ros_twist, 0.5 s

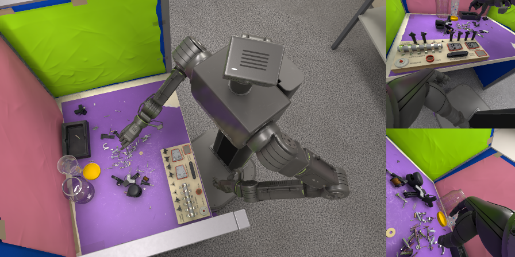R 389 -234 91, 52 -11 -85, 82 36 45, 31, tips 12 9 105, 12 69 105, 6 36 62, -8 34 56, -18 32 50. L 120 127 41, -48 -49 -73, -88 30 38, 81, tips 13 10 103, 18 -89 104, 3 -90 105, -11 -90 102, -24 -88 86. Base. Camera 457 249 1385, -25 -26 -93, -79 61 4

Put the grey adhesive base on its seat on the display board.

right_twist: {linear: {x: -0.085, y: -0.043, z: -0.028}, angular: {x: 0.11, y: 0.36, z: -0.16}}
right_gripper: {position: 0.031}
right_thumb: {thumb_x: 0.000, thumb_y: 0.000, thumb_z: 0.000}
right_index: {index_x: 0.000, index_y: 0.000, index_z: 0.000}
right_middle: {middle_x: 0.000, middle_y: 0.000, middle_z: 0.000}
right_ring: {ring_x: 0.000, ring_y: 0.000, ring_z: 0.000}
right_little: {little_x: 0.000, little_y: 0.000, little_z: 0.000}
left_twist: {linear: {x: -0.001, y: 0.000, z: 0.000}, angular: {x: 0.00, y: 0.00, z: 0.00}}
left_gripper: {position: 0.081}
left_thumb: {thumb_x: 0.000, thumb_y: 0.000, thumb_z: 0.000}
left_index: {index_x: 0.000, index_y: 0.000, index_z: 0.000}
left_middle: {middle_x: 0.000, middle_y: 0.000, middle_z: 0.000}
left_ring: {ring_x: 0.000, ring_y: 0.000, ring_z: 0.000}
left_little: {little_x: 0.000, little_y: 0.000, little_z: 0.000}
cmd_vel: {linear: {x: 0.000, y: 0.000}, angular: {z: 0.000}}
